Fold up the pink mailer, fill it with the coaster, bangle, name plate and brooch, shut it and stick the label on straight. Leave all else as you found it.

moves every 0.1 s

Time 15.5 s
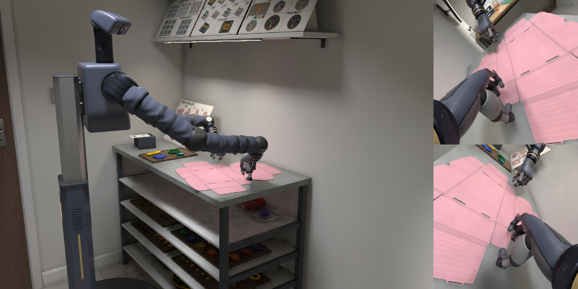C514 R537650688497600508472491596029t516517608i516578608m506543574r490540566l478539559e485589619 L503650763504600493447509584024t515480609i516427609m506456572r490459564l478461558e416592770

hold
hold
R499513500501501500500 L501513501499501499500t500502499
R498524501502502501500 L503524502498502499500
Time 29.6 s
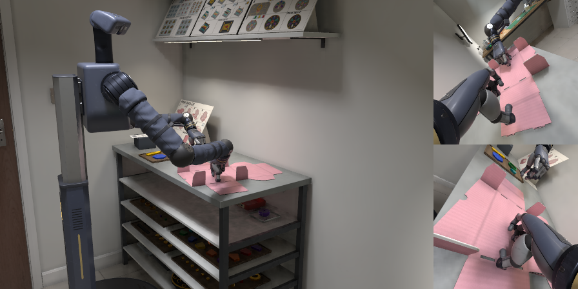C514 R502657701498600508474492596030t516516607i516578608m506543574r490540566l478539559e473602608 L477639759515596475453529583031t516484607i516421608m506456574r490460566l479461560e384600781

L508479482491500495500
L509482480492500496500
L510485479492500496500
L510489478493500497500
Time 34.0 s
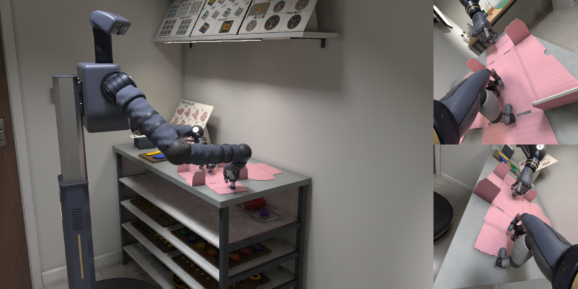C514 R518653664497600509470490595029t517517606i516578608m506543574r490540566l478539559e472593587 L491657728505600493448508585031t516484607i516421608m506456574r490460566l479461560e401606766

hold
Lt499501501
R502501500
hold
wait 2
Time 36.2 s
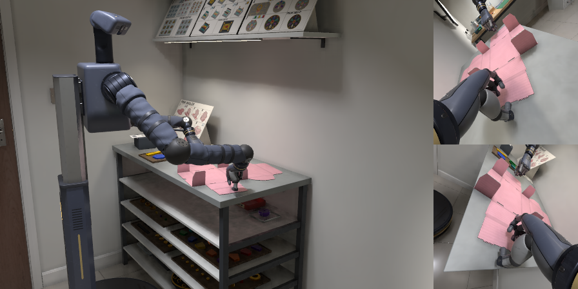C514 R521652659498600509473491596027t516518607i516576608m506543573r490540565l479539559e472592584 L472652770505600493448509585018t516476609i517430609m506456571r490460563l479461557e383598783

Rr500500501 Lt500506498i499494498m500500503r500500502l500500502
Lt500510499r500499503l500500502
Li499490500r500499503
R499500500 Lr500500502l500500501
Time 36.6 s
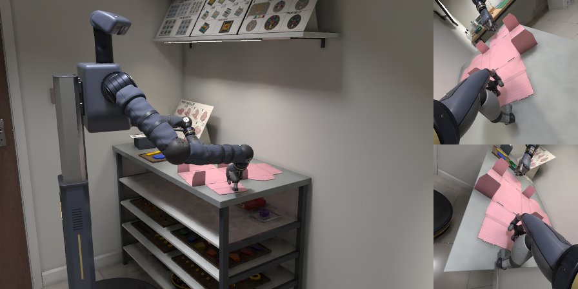C514 R521652659498600509473491596030t516516607i516579608m506544574r490540566l479539559e472592584 L472652770505600493448509585030t516484607i516422607m506456574r490459565l478461559e384598783

hold
hold
hold
R499509500 L500509500
R499517501 L500517499
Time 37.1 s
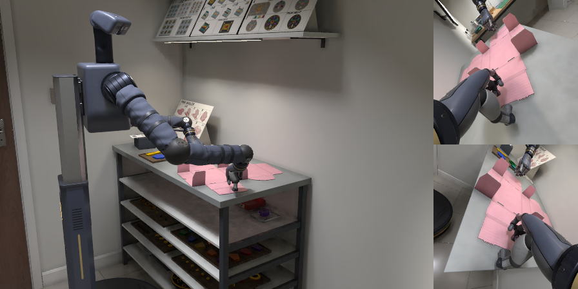C514 R520654659498600509473491596030t516516607i516579608m506544574r490540566l479539559e471593585 L472654770505600493448509585031t516484607i516421607m506456574r490460566l478461559e384598783

R499515502 L500516497
R499508503 L501509497
R498504504 L502503495
R497503506 L503503493
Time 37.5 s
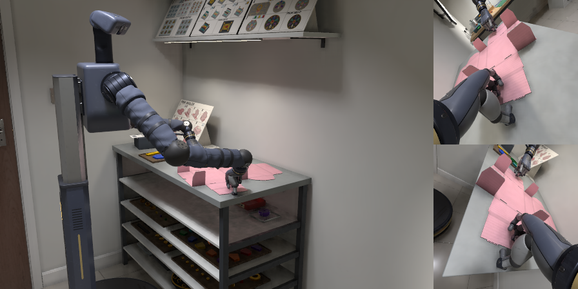C514 R520658660498600509473491596030t515516607i516579608m506544574r490540566l479539559e471594587 L473658769505600493448509585031t516484607i516421607m506456574r490460566l478461559e385600781

R497503507500500501500 L503503493
R498502507 L503503494
Rt501499500 L502502496
hold
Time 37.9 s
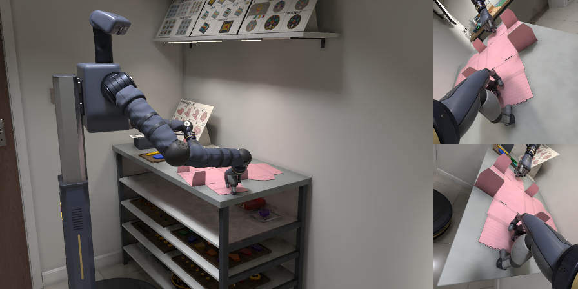C514 R519658662498600508473492596031t515515607i516579608m506544574r490540566l479539559e471595587 L474658767505600493447508585031t516485607i516421607m506456574r490460566l478461559e385600781

hold
hold
R498501502 L501502497
R498500503 L501500497499501500500t501499499
R498497503500498500500 L501497497499503500500
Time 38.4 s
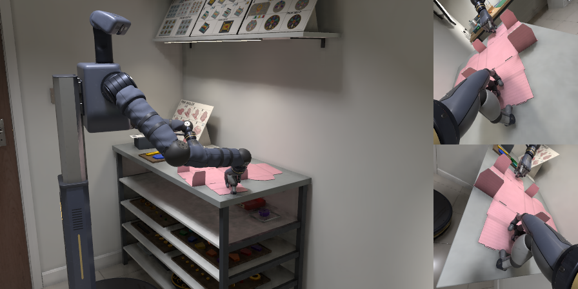C514 R519657662498600508473492596032t516514608i516579608m506544574r490540566l479539559e471595587 L474657767504600493449508585032t516486607i516421607m506456574r490460566l478461559e385600781

R498494504500497500500t501501500 L501494497499504500500
R498490504502497501500t501502499 L501490496499502499500t500498499
R497487504503499501500t501503499 L501487495498501499500
R497485506503500501500t501504498 L502485494497500498500
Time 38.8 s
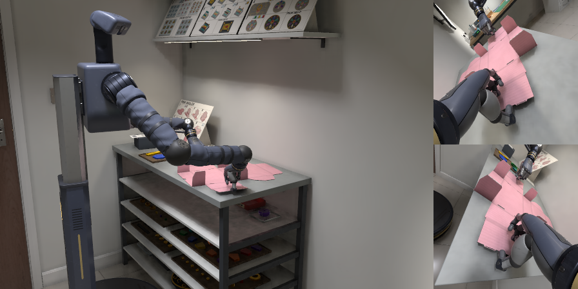C514 R519653663497599510470490595033t517513608i516579608m506544574r490540566l479539559e472594587 L474653766505599491451510587032t516486608i516421607m506456574r490460566l478461559e386599782

R497485507504500501500t500504498 L502485493496500498500
R497490506t500505498 L502491494t499497498
Rt499505498
R498500504501500501500t499505498 Lt499496498
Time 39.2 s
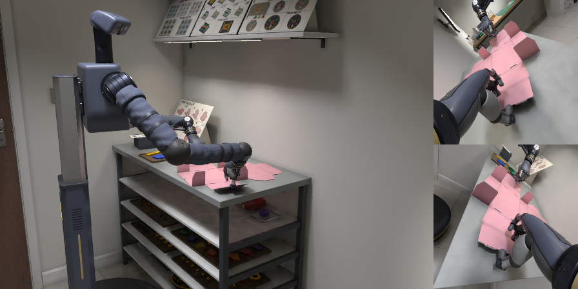C514 R518650664497599512471487595032t517515608i516579608m506544574r490540566l479539559e472593586 L474650765507599489451513586032t516485607i516421607m506456574r490460566l478461559e385599782

hold
R498499505t499504498 L501499496498500499500
R497493506503499502500t499504498 L502493494496501498500
R496486507506500502500 L503486492494501497500
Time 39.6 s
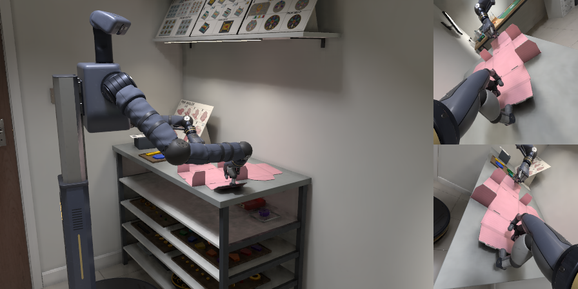C514 R518647664495599515471484594030t516516607i516579608m506544574r490540566l479539559e472593585 L475647765509599485452517586031t516484607i516421607m506456574r490460566l478461559e385599782

R495481510508500502500t499503498e499498495 L504481490493500496500e499498502
R494479512509500503500 L505478488492500496500
R494477514511500504500t499501499 L506477485491501495500
R495478514510500503500t500498501 L505478486491500495500t500502500
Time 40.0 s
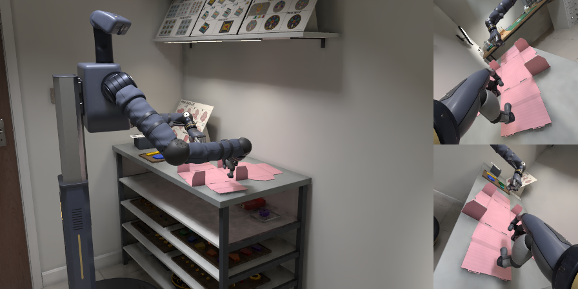C514 R515638670491595529472469591027t515519606i516579608m506544574r490540566l479539559e471593584 L477638759515595474454531583028t515482606i516421607m506456574r490460566l478461559e384599782

R496486509506500502500t500497501 L503486491494500497500t501503501
R498495503
R499499500501500500500
R500500500
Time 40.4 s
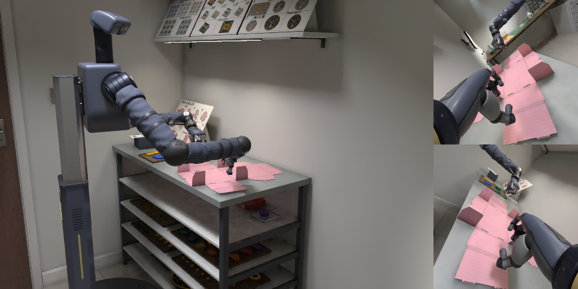C514 R514635672490594533472466590030t516516607i516579608m506544574r490540566l479539559e470593584 L478635757517594470454534582031t516484607i516421607m506456574r490460566l478461559e384599782

hold
R501502499499500500500 L499501501
R504510492495500499500 L497509508504500502500
R507520485491500498500 L495519516508499505500
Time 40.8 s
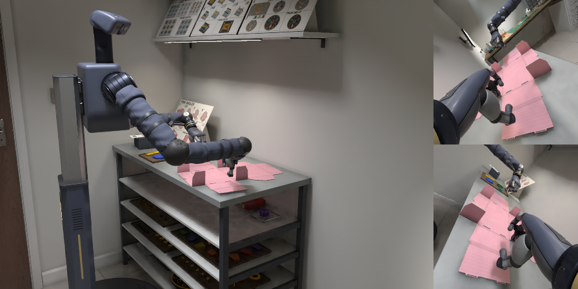C514 R516639669491596528472471591030t516516607i516579608m506544574r490540566l479539559e471593584 L477638760515595474453530583031t516485607i516421607m506456574r490460566l478461559e384599782

R510527479488501496500 L493526521511499506500
R511530478487501496500 L492530523512499507500
R509530482489501497500 L493530518510499506500
R506528488491501497500 L495528511508499504500
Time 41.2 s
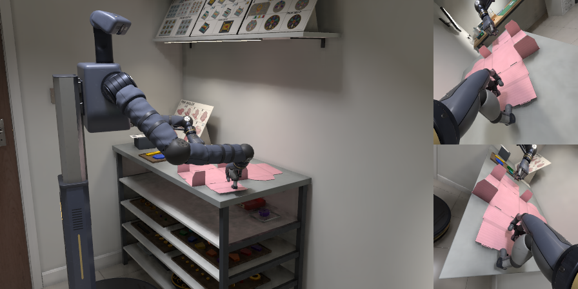C514 R520652660496599511472488595030t516516607i516579608m506544574r490540566l479539559e472593585 L473652769506599489450512586031t516485607i516421607m506456574r490460566l478461559e385598783

R502523494495500498500 L498523505505500502500
R499516499 L500516501
R498510502 L501509497
R498505504 L501505495
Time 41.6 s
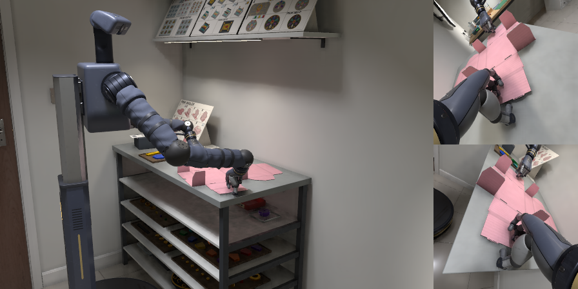C514 R520658660498600508472491596030t516516607i516578608m506544574r490540566l479539559e471594587 L473658769505600492450509586031t516485607i516421607m506456574r490460566l478461559e386599781

R497503506t500499500 L502502494
R497502507 L503501493499500500500
R498497506505500502500 L502496495496500498500
R499491504510500503500 L502490497492500495500t499500500
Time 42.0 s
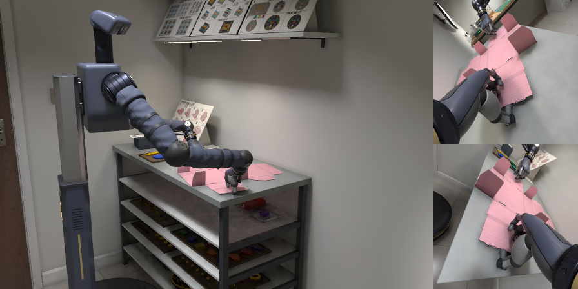C514 R519657662496599513472486595031t516515607i516579608m506544574r490540566l479539559e471595588 L474656767507599489450513586031t516485607i516421607m506456574r490460566l478461559e386600781

R498486504512500503500t501500500 L501485497489500494500
R497483505513500503500e497500496 L501483496488500494500
R497483506514500504500 L502484494488500493500
R497484508514500504500 L503485492487500493500
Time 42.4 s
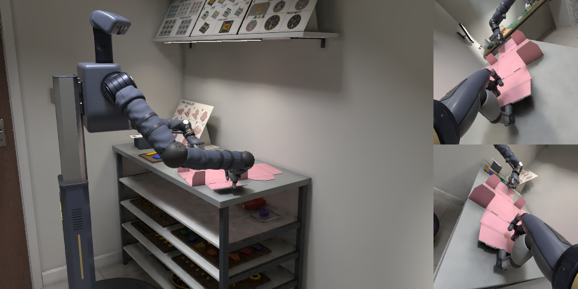C514 R518650664491594532474467591031t516515607i516579608m506544574r490540566l479539559e469596586 L475649764517594472453533582031t515485607i516421607m506456574r490460566l478461559e384601780

R496486511513500504500 L504486490488500494500t501498499
R496487509510500503500t500501500 L504487491490500495500
R495489510507500502500 L503489490493500496500
R495492510504500501500 L503492490
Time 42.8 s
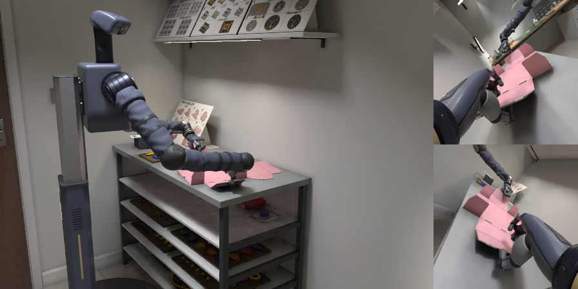C514 R517644669488589544475454585031t516515607i516579608m506544574r490540566l479539559e468598587 L477644760524589460455546576030t516484607i516421607m506456574r490460566l478461559e384603778

R496496507502500501500 L503496493499500499500
hold
Lt500501500
L500500499
R499499502
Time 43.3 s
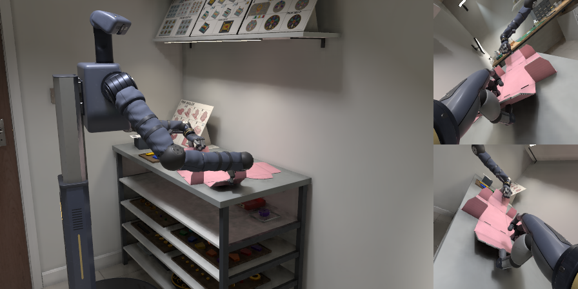C514 R516644670487588545475453585031t516515607i516579608m506544574r490540566l479539559e467598587 L478643759524588459456547576031t516484607i516421607m506456574r490460566l478461559e384604777

R498492505 L501500498500501500500
R496485509500501500500t500501499 L502500496t499500500
R495481512t499501499 L502499495500501500500
R495480513 L502499494
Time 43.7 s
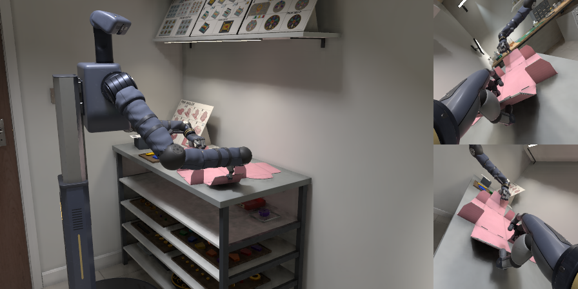C514 R515638673487588545476453585030t516516607i516579608m506544574r490540566l479539559e467597586 L478643758524588459456547577031t516485607i516421607m506456574r490460566l478461559e385604777

R494481515 L502499493t500499500
R493483516 L503498493
R493486517 L503498494
R493489517 L502498494
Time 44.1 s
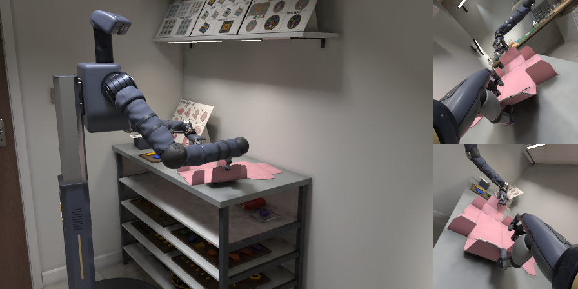C514 R512631679487588545476453585030t515516607i516579608m506544574r490540566l479539559e469597586 L479642756523588459457547577031t516485607i516421607m506456574r490460566l478461559e385604777

R494493516t501500500 L502498495
R495495514e503499504 L502498496
R497498508 Lt500499499
hold
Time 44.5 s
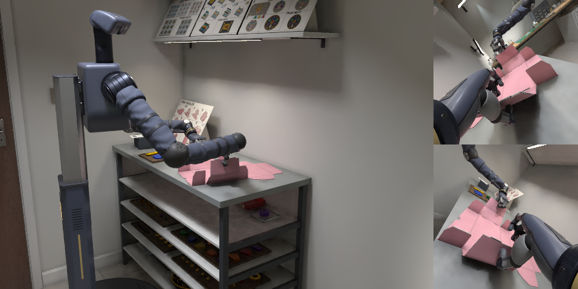C514 R510628685487588545476453585030t516516607i516579608m506544574r490540566l479539559e470596588 L480641754523588459457547577031t516485607i516421607m506456574r490460566l478461559e385604776

L500500499t500499499
hold
Rt500499500
R500505500 L500498499
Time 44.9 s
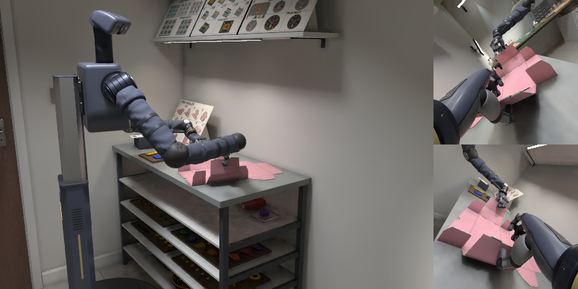C514 R510628685487588545476453585030t516516607i516579608m506544574r490540566l479539559e470596588 L480641754523588459457547577030t516484607i516421607m506456574r490460566l478461559e385604776

R500512500500499500500 L501496498500499500500
R500515499 L502494497e499497504
R500515498 L502492496
R500513499 L503491494t499500500
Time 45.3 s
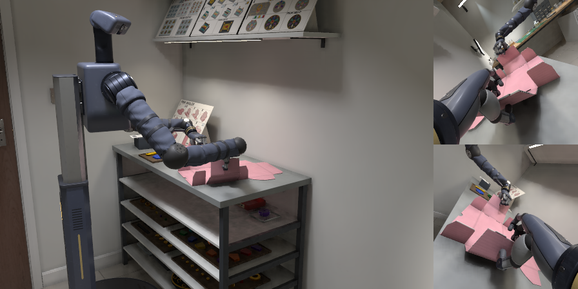C514 R510632685487588545475453585031t516515607i516579608m506544574r490540566l479539559e469598589 L480639753524588459456547576030t516484607i516421607m506456574r490460566l478461559e385603777

R500511500 L503491492
R500508501t500501500 L504491491
R499505502 L504492491l501500500
L504493491
